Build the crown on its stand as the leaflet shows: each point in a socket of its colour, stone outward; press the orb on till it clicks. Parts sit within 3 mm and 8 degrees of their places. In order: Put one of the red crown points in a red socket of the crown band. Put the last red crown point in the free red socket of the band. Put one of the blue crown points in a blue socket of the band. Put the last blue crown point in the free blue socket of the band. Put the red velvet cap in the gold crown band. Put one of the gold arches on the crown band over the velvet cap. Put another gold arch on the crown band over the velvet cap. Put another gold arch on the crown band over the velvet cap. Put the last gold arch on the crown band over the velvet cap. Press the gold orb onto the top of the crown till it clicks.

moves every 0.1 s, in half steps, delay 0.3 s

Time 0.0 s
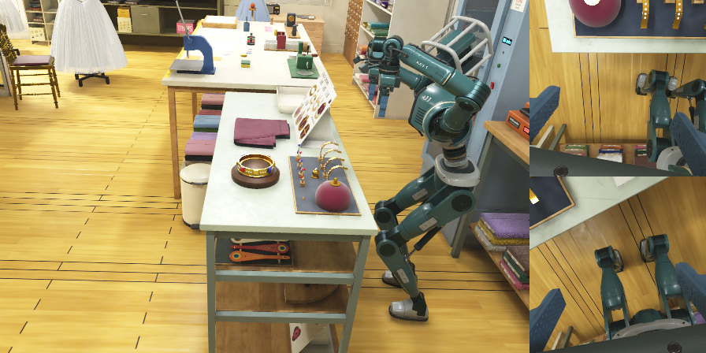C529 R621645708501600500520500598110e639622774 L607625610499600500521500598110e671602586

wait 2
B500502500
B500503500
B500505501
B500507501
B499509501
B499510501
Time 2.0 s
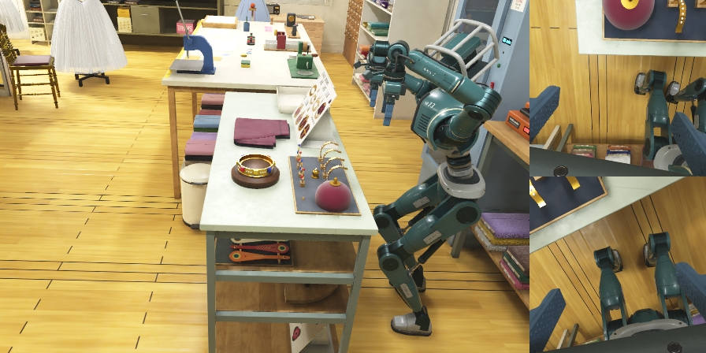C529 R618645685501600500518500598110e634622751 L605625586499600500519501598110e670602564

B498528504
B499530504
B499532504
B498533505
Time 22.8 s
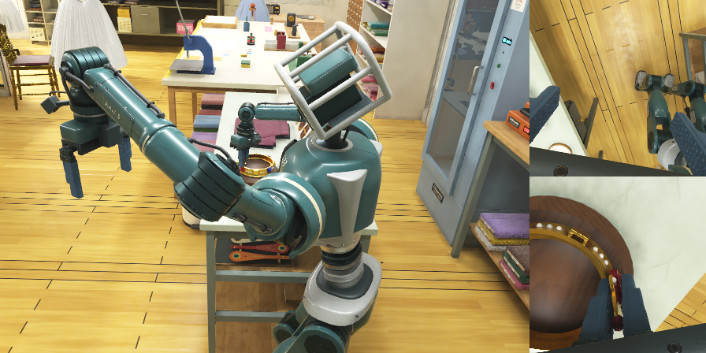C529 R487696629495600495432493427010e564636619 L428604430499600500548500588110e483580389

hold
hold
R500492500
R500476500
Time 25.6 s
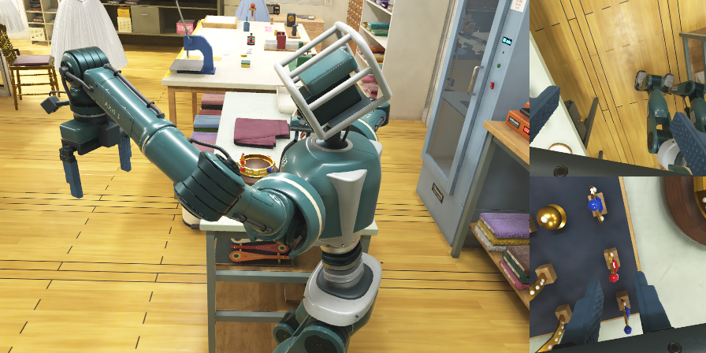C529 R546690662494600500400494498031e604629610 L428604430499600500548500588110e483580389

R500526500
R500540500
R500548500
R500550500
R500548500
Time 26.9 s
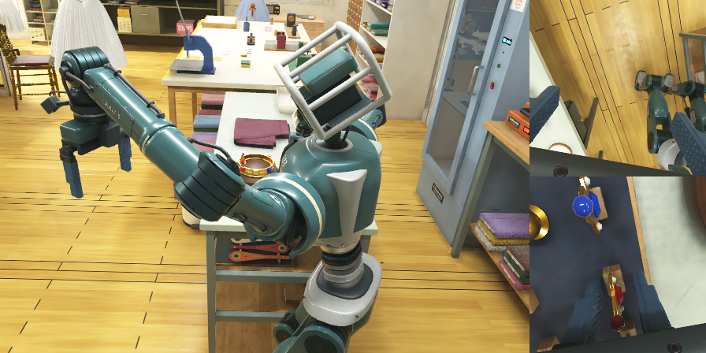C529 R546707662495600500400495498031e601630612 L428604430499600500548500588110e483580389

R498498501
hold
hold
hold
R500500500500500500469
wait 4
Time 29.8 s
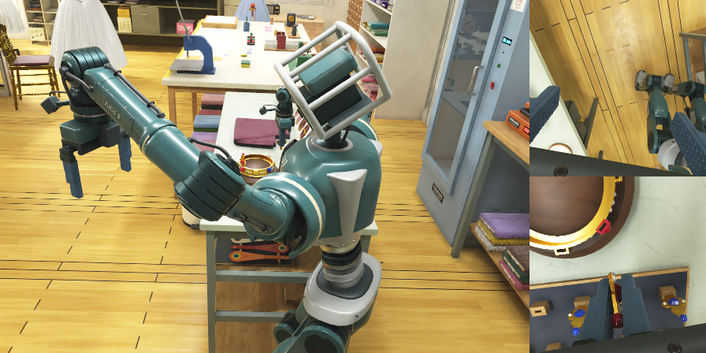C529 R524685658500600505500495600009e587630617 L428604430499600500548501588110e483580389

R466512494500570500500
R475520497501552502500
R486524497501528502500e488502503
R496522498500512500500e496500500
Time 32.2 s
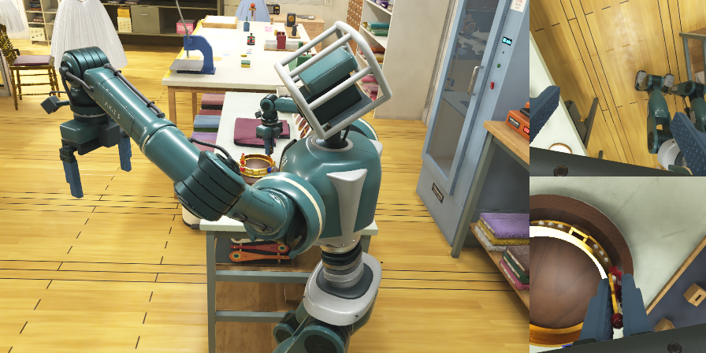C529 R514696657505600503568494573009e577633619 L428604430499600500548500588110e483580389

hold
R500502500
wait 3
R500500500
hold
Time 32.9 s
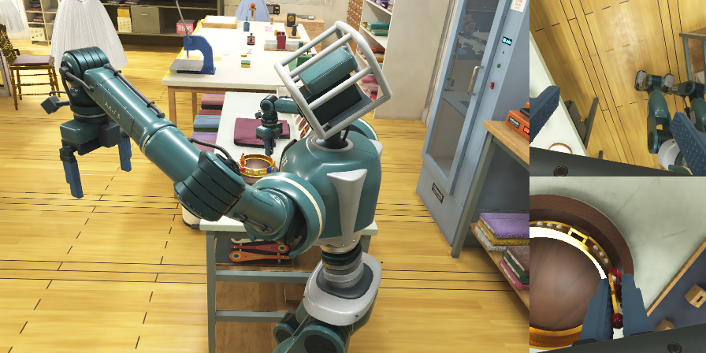C529 R514696657505600503568494573009e577633619 L428604430499600500548500588110e483580389

hold
hold
R500500500500500500521
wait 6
R500492500
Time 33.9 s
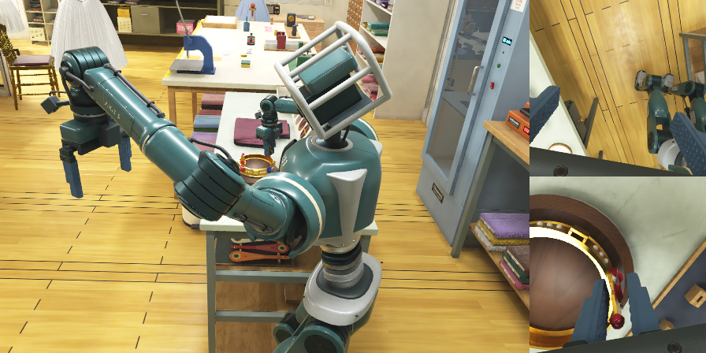C529 R514696657505600503568494573028e577633619 L428604430499600500548500588110e483580389

R500478500
R500458500
R500440500
R501430502
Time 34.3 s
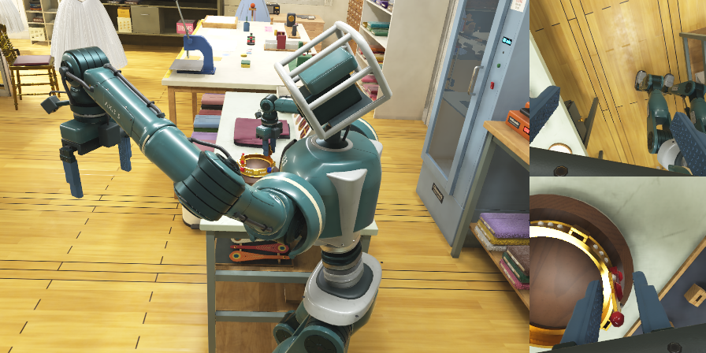C529 R514695657505600503568494573030e577633619 L428604430499600500548500588110e483580389

R501426502502502499500
R518438515500514500500
R545458532498532504500
R570486551495550508500
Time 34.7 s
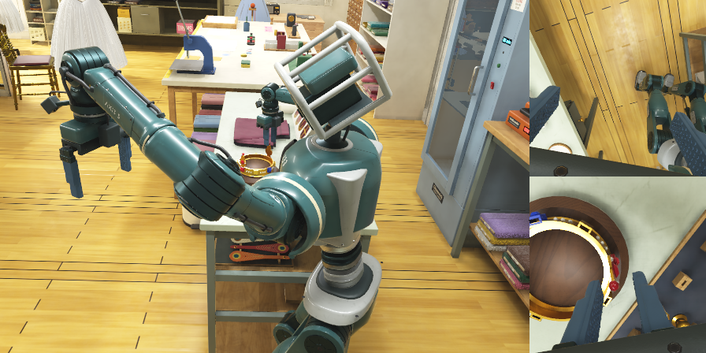C529 R514682657505600503568494573030e577630619 L428604430499600500548500588110e483580389

R587510564495562508500
R591528567495564508500
R587538564496562509500
R573542556499554510500
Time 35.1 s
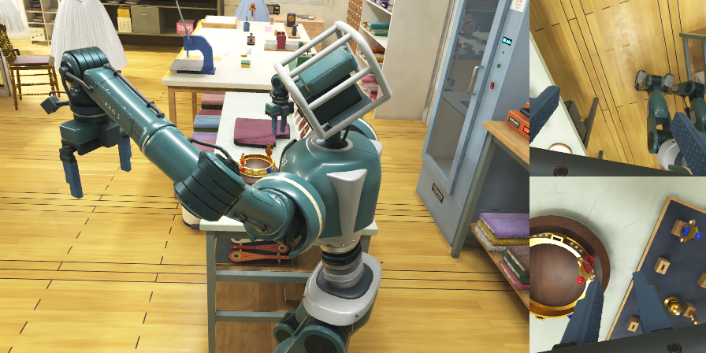C529 R527676667501600500589499546030e583629618 L428604430499600500548500588110e483580389

R556548543501542506500
R535546528502526503500
R517540513501512502500
R505526504500504500500
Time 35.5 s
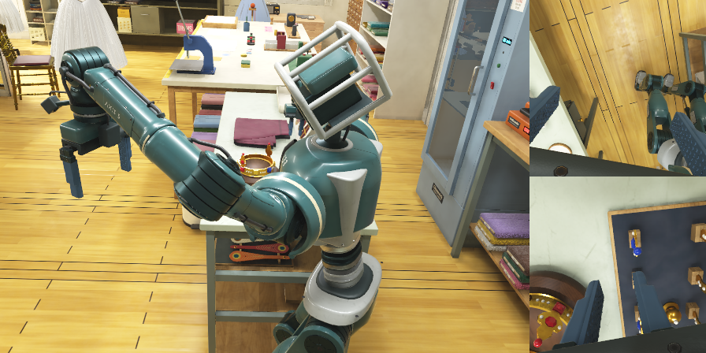C529 R543685679495600499600505508030e588630617 L428604430499600500548500588110e483580389

hold
R500502500
hold
hold
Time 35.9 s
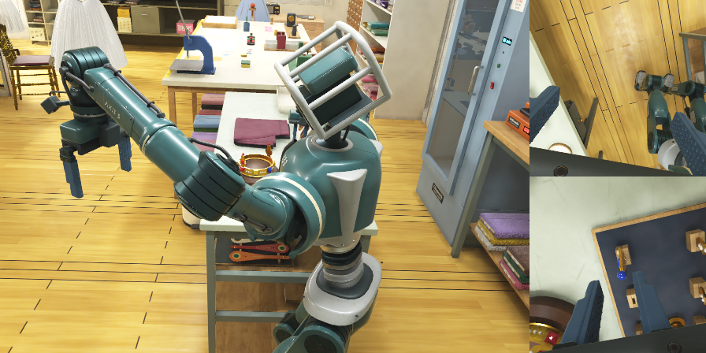C529 R546690680494600500600506502030e588632616 L428604430499600500548500588110e483580389

hold
R500512500
R500526500500498500500
R500540500
R500548500
R500550500
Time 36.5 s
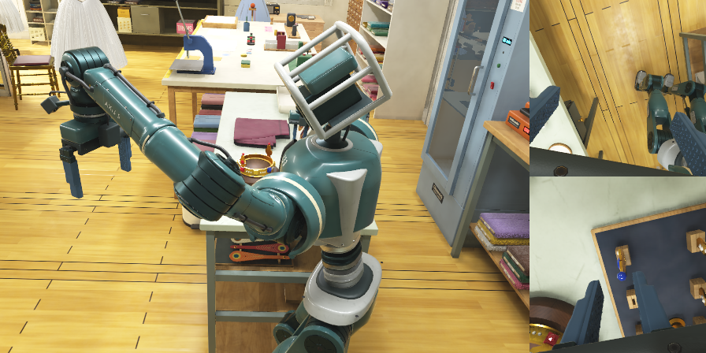C529 R546692680494600500600506502030e588632616 L428604430499600500548500588110e483580389

R500548500e490506503
R498540501e489504502
R498528501
R502516499
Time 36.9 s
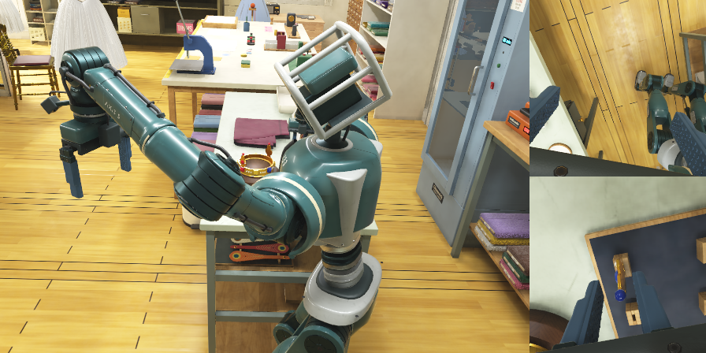C529 R546702680494600500600506503030e586634617 L428604430499600500548500588110e483580389

hold
R500500500
hold
R500500500500500500470
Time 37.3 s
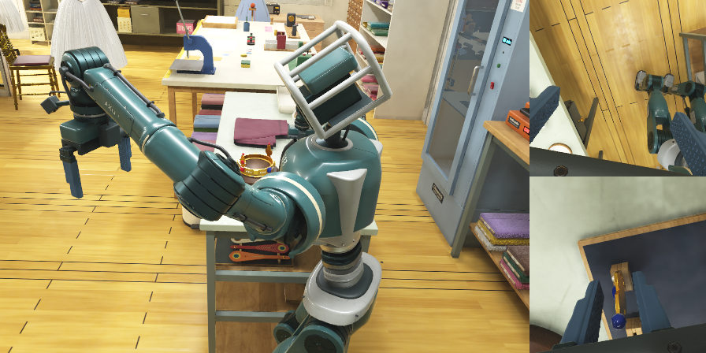C529 R546707680494600500600506503030e585635617 L428604430499600500548500588110e483580389

hold
hold
hold
hold
hold
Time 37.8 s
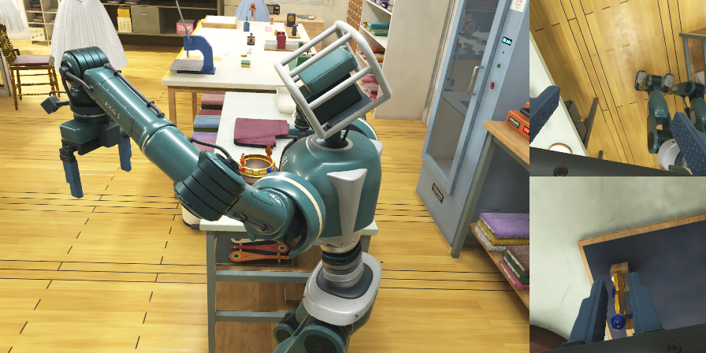C529 R546707680494600500600506503013e585635617 L428604430499600500548500588110e483580389

R500498500
R500486500
R500470500
R498454501
R495444499500502500500
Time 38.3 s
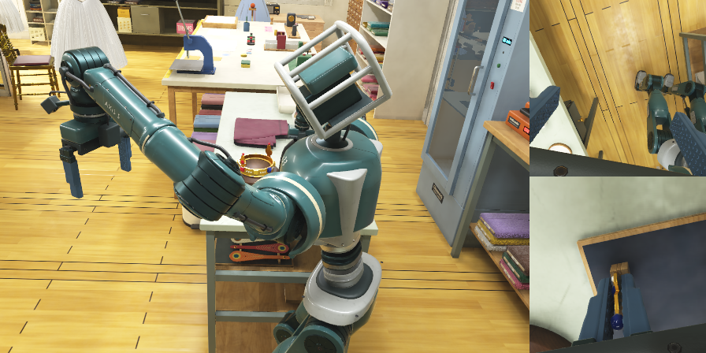C529 R546707680494600500600506503010e586635617 L428604430499600500548500588110e483580389

R479432492500508500500
R462426483500516500500
R441428475500522500500
R425438468500528500500
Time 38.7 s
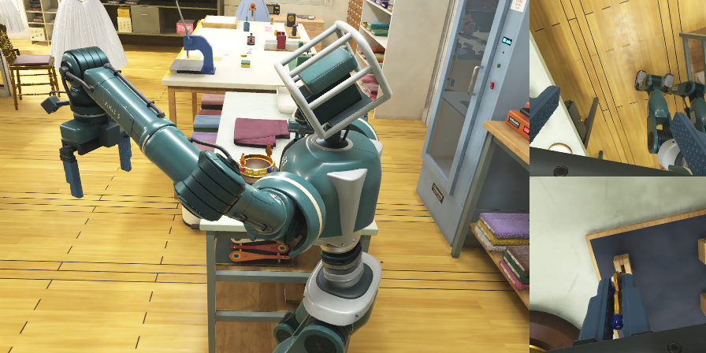C529 R545698680494600500600506502010e587633617 L428604430499600500548500588110e483580389

R410450463500534500500
R402460461500538500500e452488510 Le500502500
R397470457498540501500
R394476456498540501500
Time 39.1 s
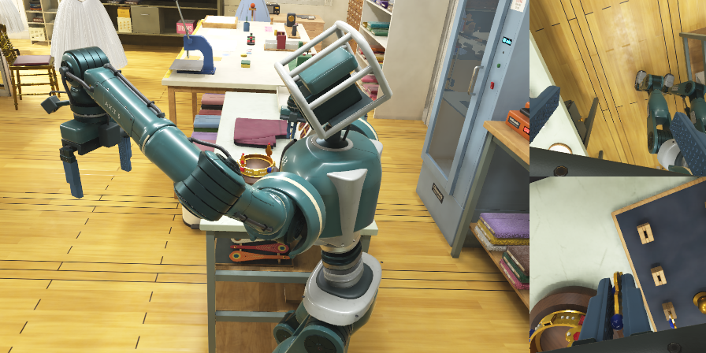C529 R534684675494600501599506487010e585630617 L428604430499600500548501588110e483580389

R397486457500540500500
R398496458500538500500
R407512462500536500500
R418528465498532501500
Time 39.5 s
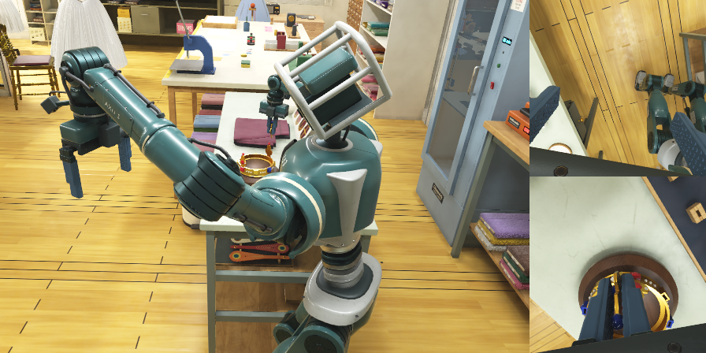C529 R512676666495600502591506459010e574629619 L428604430499600500548500588110e483580389

R441546475499524503500
R463556485501514502500
R483550494
R495536499500502500500e493506500
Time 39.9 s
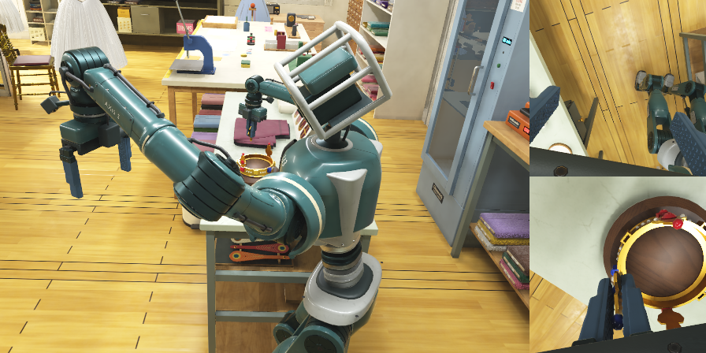C529 R490680657496600503576505435010e557631618 L428604430499600500548501588110e483580389

R499518498
hold
hold
hold
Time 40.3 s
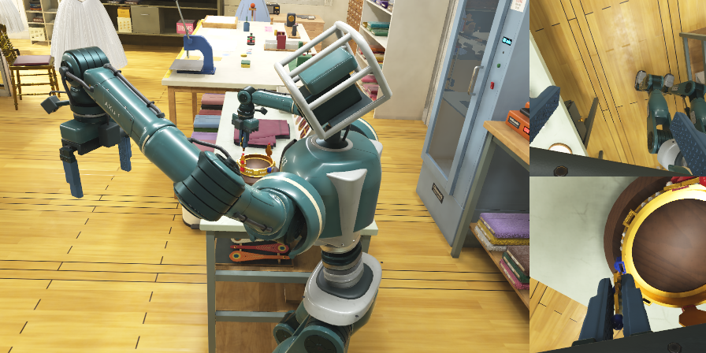C529 R487689656496600504572506431010e555633618 L428604430499600500548500588110e483580389

hold
hold
R503500501
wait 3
R500502500
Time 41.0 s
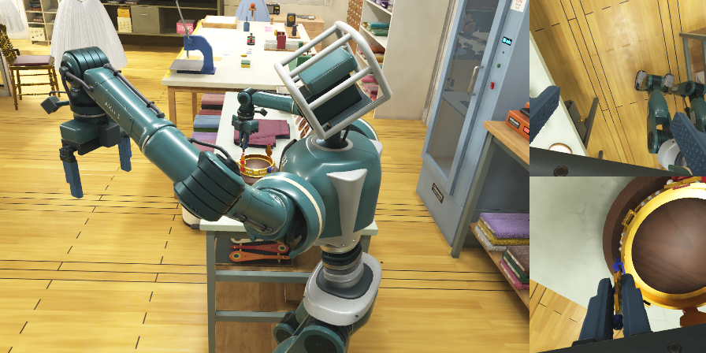C529 R487689656496600504573506431010e556633618 L428604430499600500548500588110e483580389

R498506501
R498510501502502499500
R498510501
R498510501
R498510501
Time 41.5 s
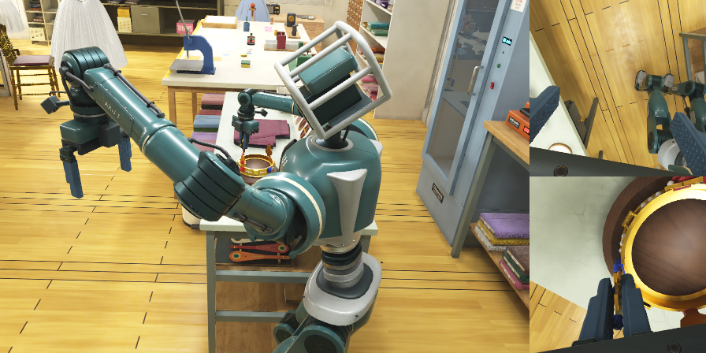C529 R487690656496600504572506431010e555633618 L428604430499600500548500588110e483580389

R498510501
R500510500
R500510500
R500510500
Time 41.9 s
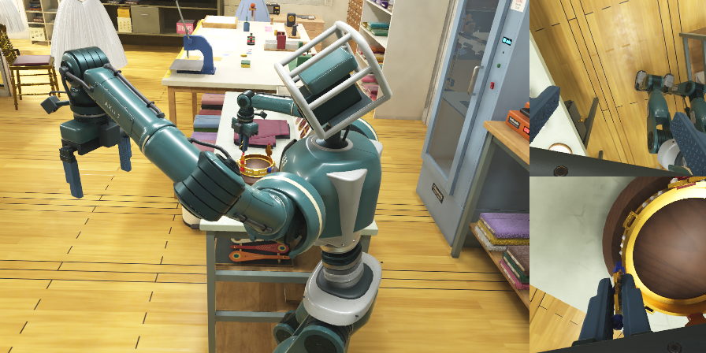C529 R487692656496600505572506431010e555634618 L428604430499600500548500588110e483580389

R500510500
R500510500
R500510500
R500510500
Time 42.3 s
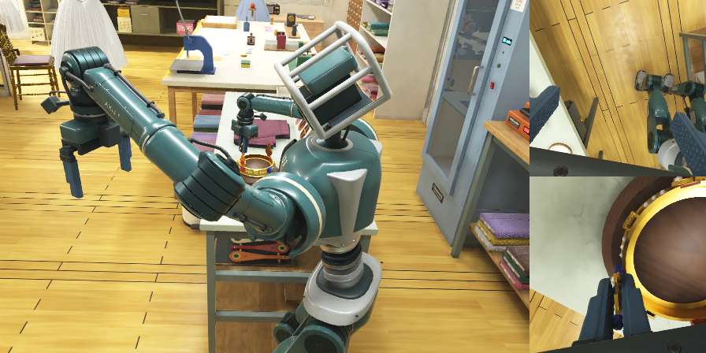C529 R486695656496600505572506431010e555635618 L428604430499600500548500588110e483580389

hold
R500504500
hold
hold
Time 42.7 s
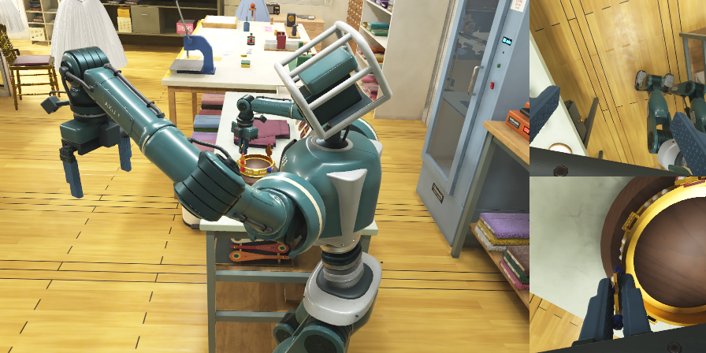C529 R486696656496600505572506431010e554636618 L428604430499600500548500588110e483580389

R500500500
hold
hold
hold
R500500500500500500521
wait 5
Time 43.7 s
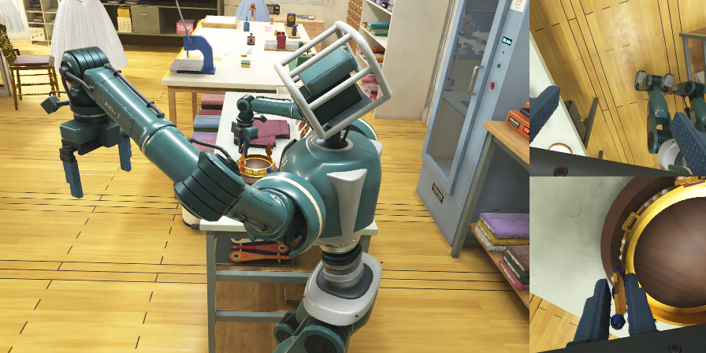C529 R486696656496600505572506431025e554636618 L428604430499600500548500588110e483580389

R500496500
R500484500
R500466500
R500448500
R500436500
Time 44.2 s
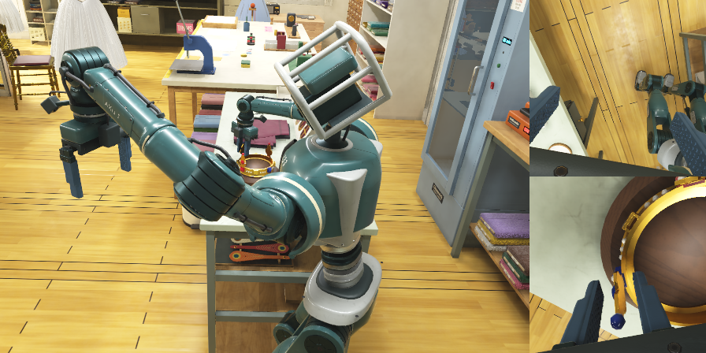C529 R486696656496600505572506431031e555635618 L428604430499600500548500588110e483580389

R500430500
R512436497499496498500
R537448492499486498500
R566464486500476500500
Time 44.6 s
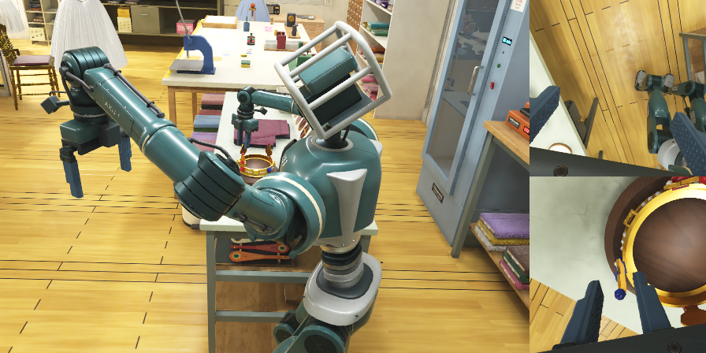C529 R486686656496600505572506431031e555632618 L428604430499600500548500588110e483580389

R593484480500466500500
R608502478500460500500
R614512476499458498500
R613518474499456498500
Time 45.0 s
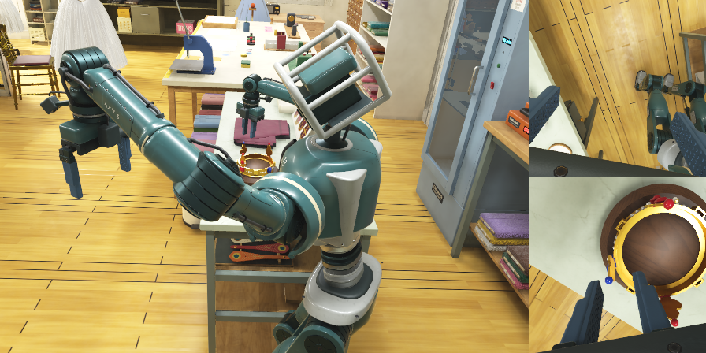C529 R496674654496600504580506441031e569629619 L428604430499600500548500588110e483580389

R611522476497458499500
R608526475497460499500
R605530477499460498500
R593534480499464498500
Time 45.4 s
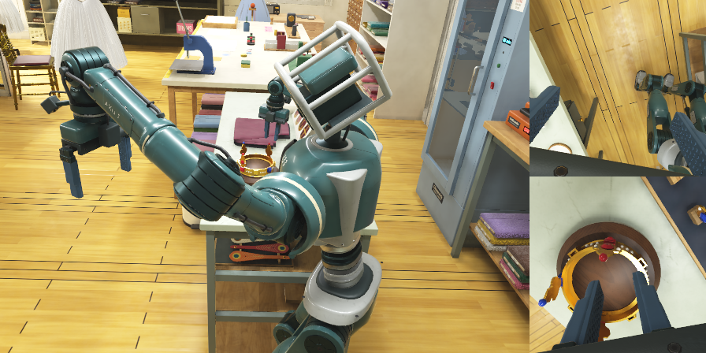C529 R520677649495600503595506468031e594629615 L428604430499600500548500588110e483580389

R574538484500472500500e562498463 Le500500500
R553540487498480501500
R528536493
R512528497499496498500
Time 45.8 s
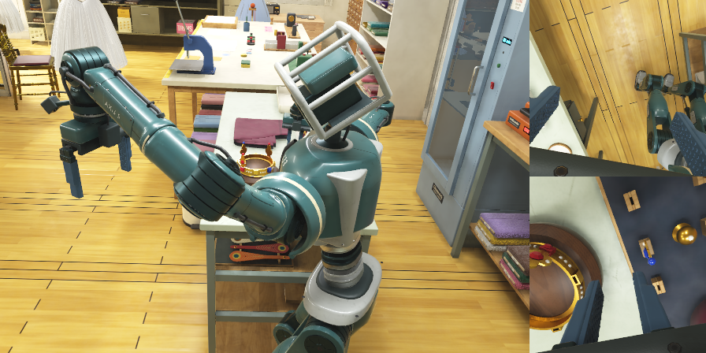C529 R541683644495600501600505495031e611627606 L428604430499600500548500588110e483580389

hold
R500504500
hold
hold
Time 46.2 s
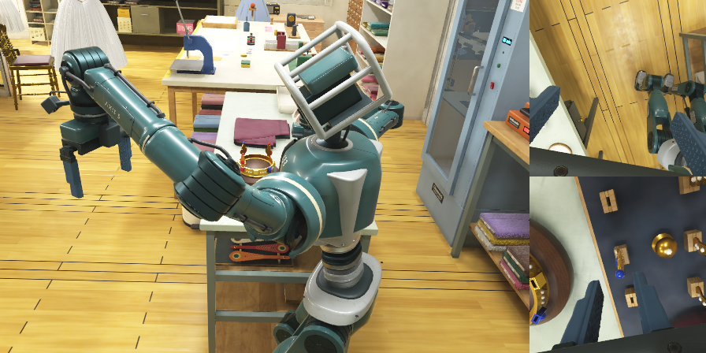C529 R547690643494600500600506503031e614627604 L428604430499600500548500588110e483580389

R497512502
R496526500498500501500
R497540499
R498546501
R498550501
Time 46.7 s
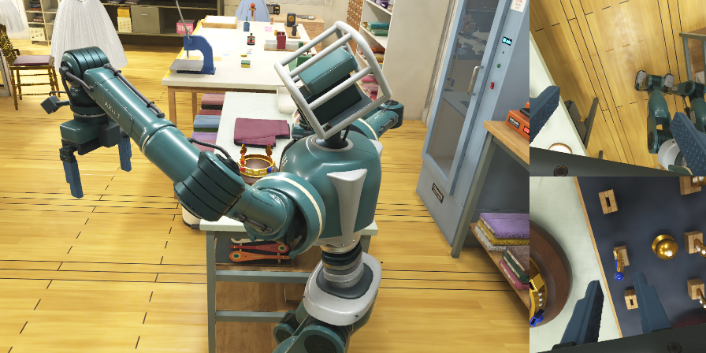C529 R546692643494600500600506502031e613627605 L428604430499600500548500588110e483580389

R498548501
R500542500
R500530500
R500516500
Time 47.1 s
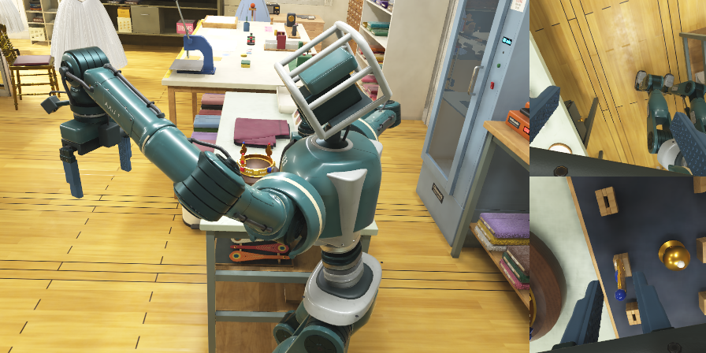C529 R546702643494600499600506502031e611628606 L428604430499600500548500588110e483580389

hold
hold
hold
R500498500500500500469
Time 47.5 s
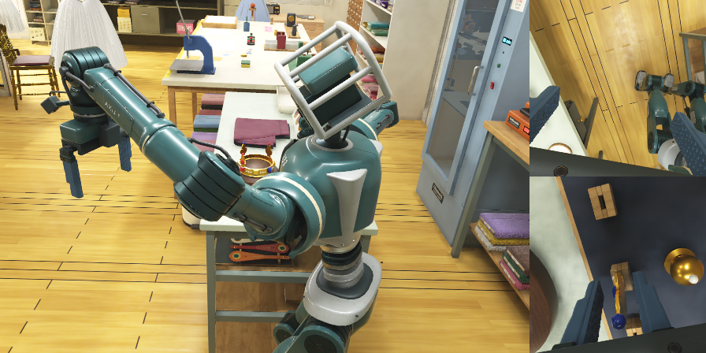C529 R546708643494600500600506502031e610628607 L428604430499600500548500588110e483580389

hold
R500500500
hold
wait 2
R500492500
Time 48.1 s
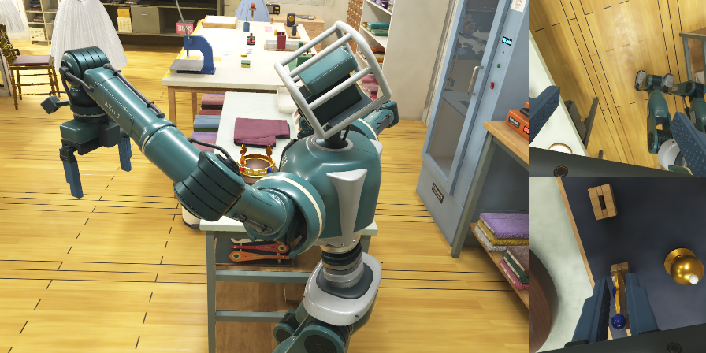C529 R546707643494600500600506502011e610628607 L428604430499600500548500588110e483580389

R500478500
R497462499500496500500
R493452497500488500500
R486450492500470500500
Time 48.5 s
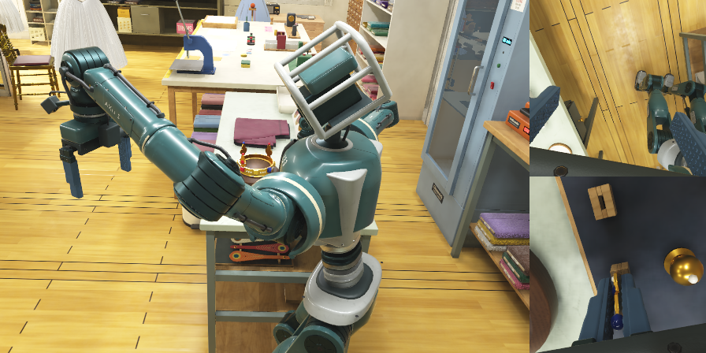C529 R546706643494600499600506502010e611628606 L428604430499600500548500588110e483580389

R475454489499446498500
R467462487499430498500
R465472484500424500500
R465476484500422500500
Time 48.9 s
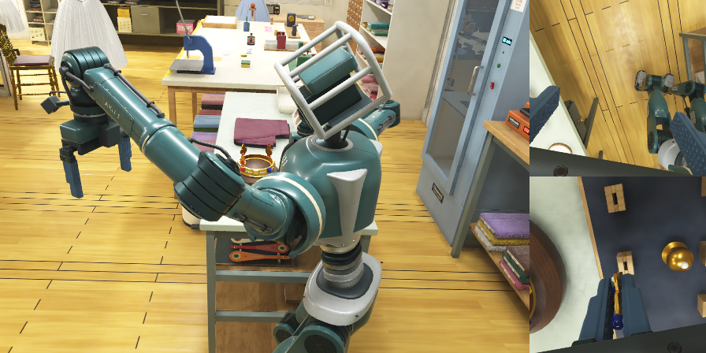C529 R544696642494600499598506519010e611627606 L428604430499600500548500588110e483580389

R463480485500422500500
R464482487500424500500
R466484486502424499500
R466484486502424499500
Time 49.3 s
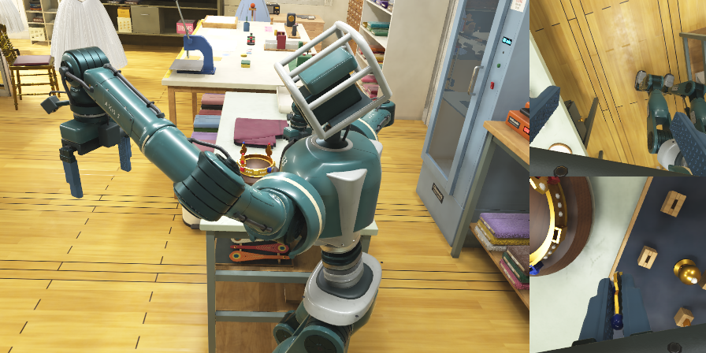C529 R537691639496600496578506563010e607628609 L428604430499600500548500588110e483580389

R463484485500422500500
R464488487500422500500
R464490487500422500500
R466492486500424500500e466498513
